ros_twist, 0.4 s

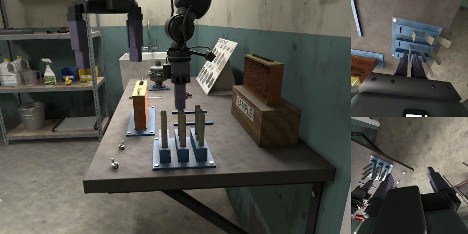R 463 1 315, 0 0 -100, 0 -100 0, 94. L 345 281 148, 0 0 -100, 77 -64 -1, 15. Base. Camera 903 -254 374, -69 64 -33, 68 73 -2

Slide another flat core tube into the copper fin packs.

right_twist: {linear: {x: 0.000, y: 0.000, z: 0.000}, angular: {x: 0.00, y: 0.00, z: 0.00}}
right_gripper: {position: 0.094}
left_twist: {linear: {x: 0.000, y: 0.000, z: -0.009}, angular: {x: 0.00, y: 0.00, z: 0.00}}
left_gripper: {position: 0.011}
cmd_vel: {linear: {x: 0.000, y: 0.000}, angular: {z: 0.000}}
